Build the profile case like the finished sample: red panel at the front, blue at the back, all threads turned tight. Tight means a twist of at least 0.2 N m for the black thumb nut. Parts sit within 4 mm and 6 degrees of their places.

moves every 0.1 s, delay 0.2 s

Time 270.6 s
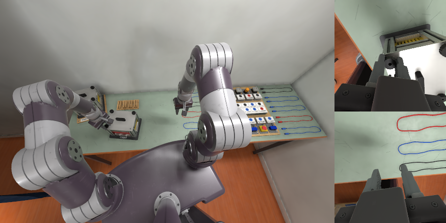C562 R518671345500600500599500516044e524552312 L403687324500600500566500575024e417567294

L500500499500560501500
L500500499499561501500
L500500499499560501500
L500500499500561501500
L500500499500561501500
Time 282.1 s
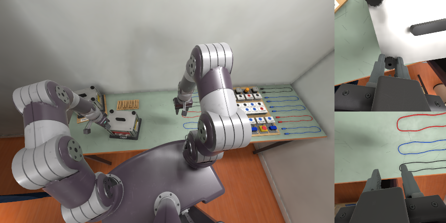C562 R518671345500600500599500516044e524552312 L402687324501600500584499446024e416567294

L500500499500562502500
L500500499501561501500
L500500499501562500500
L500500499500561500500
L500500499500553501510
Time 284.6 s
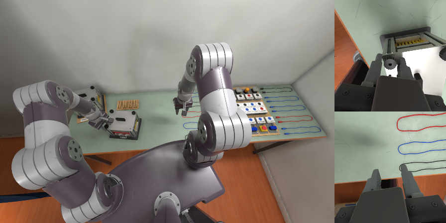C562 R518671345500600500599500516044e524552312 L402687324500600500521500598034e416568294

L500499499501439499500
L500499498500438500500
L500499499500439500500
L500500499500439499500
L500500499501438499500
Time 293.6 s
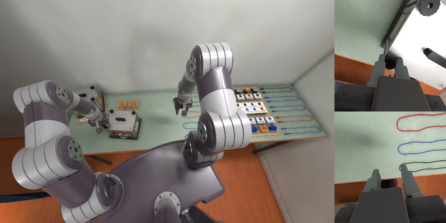C562 R518671345500600500599500516044e524552312 L402687324500600500599500516023e416568294

L500498499500528501500
L500498499500526501500
L500498499500520501500
L500499499500491500500
hold
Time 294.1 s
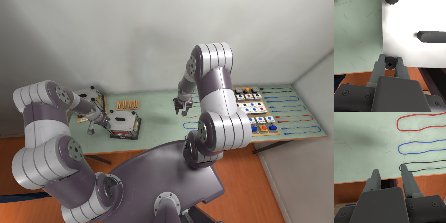C562 R518671345500600500599500516044e524552312 L402687324500600500596500472023e416568294

hold
hold
hold
L500499499500512500500
L500498499500523500500
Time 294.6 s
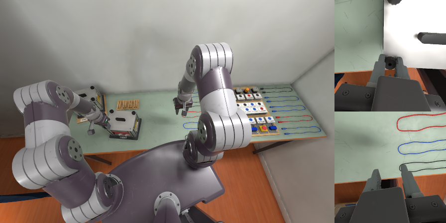C562 R518671345500600500599500516044e524552312 L402687324500600500598500480023e416568294

L500498499500519500500
hold
hold
hold
R499506510500492500500 L500498499500501500516
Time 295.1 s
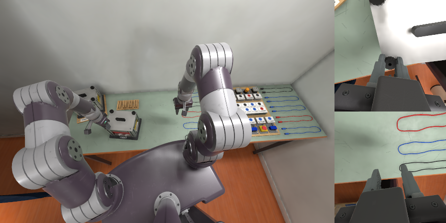C562 R518671345500600500599500516044e524552312 L402687324501600500591499459023e416568294

R498513521500483500496 L500496499
R497518529500474500500 L500487499
R497521533501467500500 L500476497500499500500
R497523534501463501500 L497467488500489500500
R496523534501462501500 L493464477500478500500
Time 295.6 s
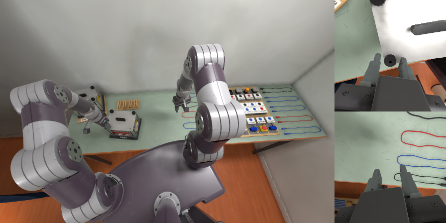C562 R517676354500600499590500543040e523558319 L402684324501600500591499459039e417566293

R496522535501462500500 L488469465500470500500
R496522535501462500500 L484478455500466500500
R496523535501463500500 L482486450499464500500
R496523535502462501500 L482490448499463499500
R496523535502462501500 L482495447499463499500
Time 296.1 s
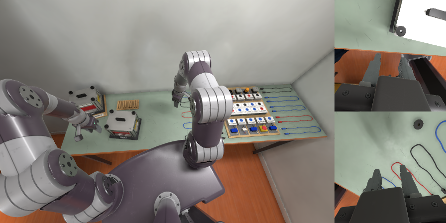C562 R514690375500600499537501593040e521576336 L396668306500600501599500510039e416550276

R496523535502462500500 L482499449499465500500
R497523535501463500500 L486503458499473500500
R497523534501464500500 L490506469499481500500
R497521530501471501500 L495505483499490500500
R497517524502480501500 L499502493
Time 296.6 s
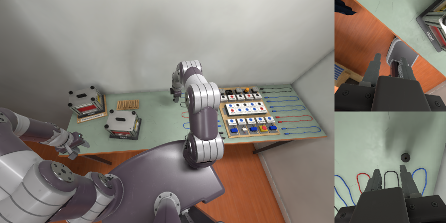C562 R512703393500600499470501595040e520595347 L388668284500600501581499559039e411547264

R499509514502489500500
R500502504501496500500
hold
hold
hold
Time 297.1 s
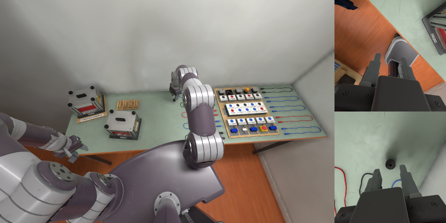C562 R511707400500600500453500588040e520603349 L388669282500600500579500562039e410548263

hold
R501500500
hold
R501499499
hold
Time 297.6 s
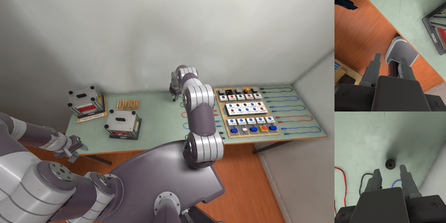C562 R511707400500600500453500588040e520604349 L388669282500600500579500562039e410548264

R501499499
hold
R500505499
R499516499
R498524499
R499525500
R500519499
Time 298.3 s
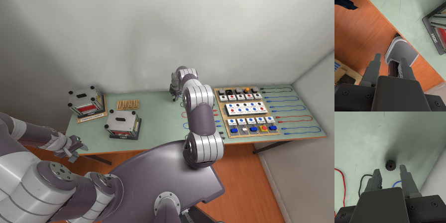C562 R511712400500600499453500588040e520609350 L388669282500600500579500562039e410548264

R501508499
hold
hold
R500499499501500500475
hold
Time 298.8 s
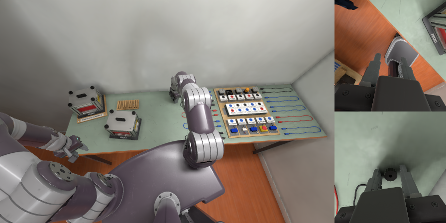C562 R511719400500600500453500588040e520614349 L388669282500600500579500562039e410548264

R500499499500500500500
hold
hold
hold
R498491497
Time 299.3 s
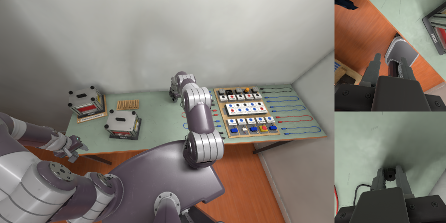C562 R511719400500600500453500588024e520614349 L388669282500600500579500562039e410548264

R494482492500499500500
R484476482500490500500
R474475471500480500500
R467475465499475500500
R465476463499473500500
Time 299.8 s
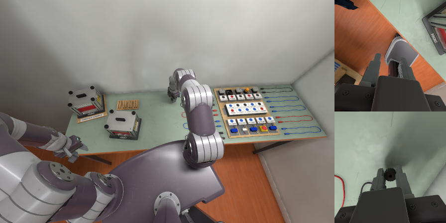C562 R504710393500600501441499581024e515601346 L388669282500600500579500562039e410548264

R464478462499471500500
R464479461499471500500
R464479461499471500500
R464480462499472500500
R464480461499472501500
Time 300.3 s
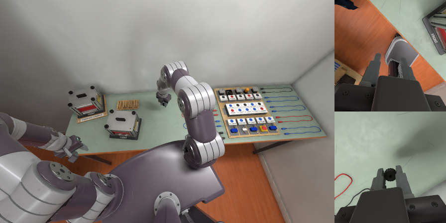C562 R486699374501600501409500542024e503585336 L388669282500600500579500562039e411548264

R464480462499471501500
R464481461498471500500
R464481461498471500500
R464481461499471501500
R464482462499471501500
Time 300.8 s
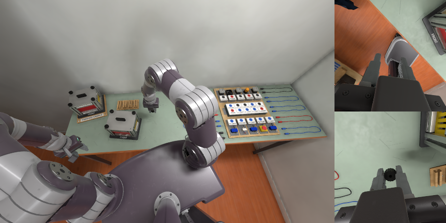C562 R467689353501600500400501492024e492574323 L388669282501600500579500562039e411548264

R463482461499472500500
R463483461499472500500
R463483461499472501500
R464485463499473501500
R470489468499480501500
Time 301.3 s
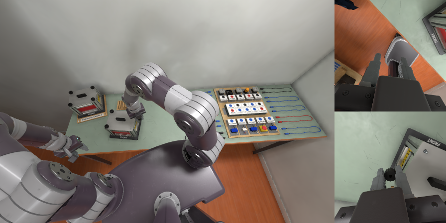C562 R448680333501600501417501444024e483568309 L388669282501600500579500562039e411548264

R478493476499488501500
R488496487499494501500
R496499495
hold
hold
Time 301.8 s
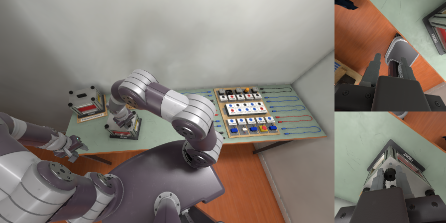C561 R438677323500600500431500428024e479567303 L388669282501600500579500562039e411548264

L501499499
hold
R501500499
R501501499
R501503499
R501504499
R501505499
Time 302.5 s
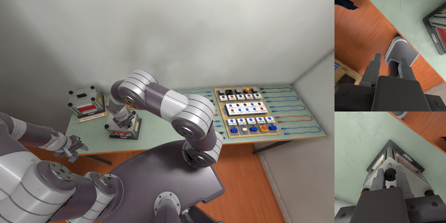C561 R438677323500600500431500428024e479567303 L388669282501600500579500562039e411548264

R501504500
R501504500
R501505499
R502505499
R502504499
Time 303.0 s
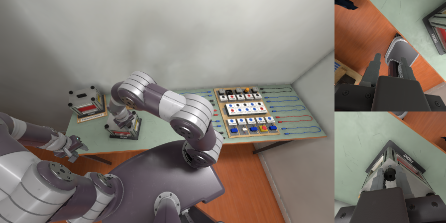C562 R438681322500600500431500428024e478570303 L388669282501600500579500562039e411548264

R501504500
R501505500
R501505500
R502504499
R501499499
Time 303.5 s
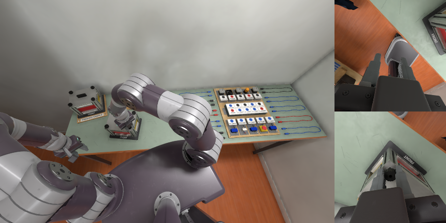C562 R438684322500600499431500428024e477572304 L388669282501600500579500562039e411548264

hold
hold
hold
hold
hold
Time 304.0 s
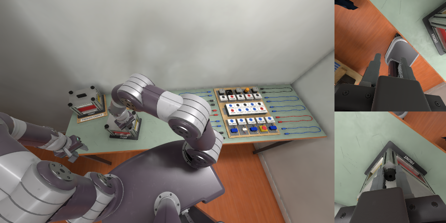C562 R438684322500600500431500428024e477572304 L388669282501600500579500562039e411548264

hold
R502500500
R502501500
R502501500
R501502500
hold
R501501500
hold
R501501499
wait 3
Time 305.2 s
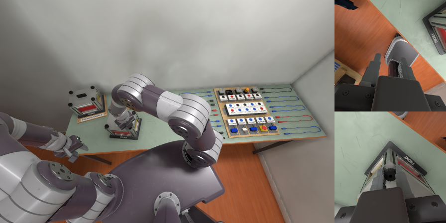C561 R438684322500600500431500428024e476572304 L388669282501600500579500562039e411548264

R501501500
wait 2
R501500500500525500500
R501500500500549500500
R501500500501560499500
R501500500501560499500
R500500500501561500500
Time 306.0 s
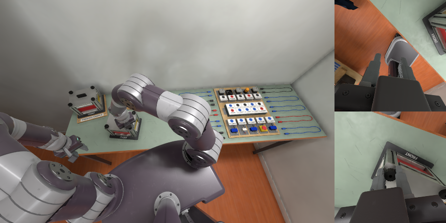C561 R438684322500600499410500456024e476572304 L388669282501600500579500562039e411548264

R501500500500561500500
R501499499500560500500
R501499499500561499500
R501499500500561499500
R501499500501561499500
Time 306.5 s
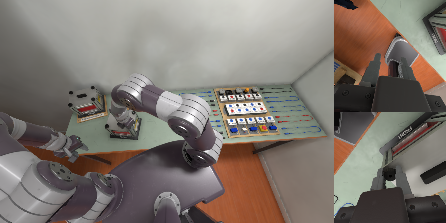C562 R438684322500600499427500568024e476572304 L388669282501600500579500562039e411548264

R501499500501560500500
R501499499501561500500
R501499500500561500500
R501499500500560500500
R501499500500561500500
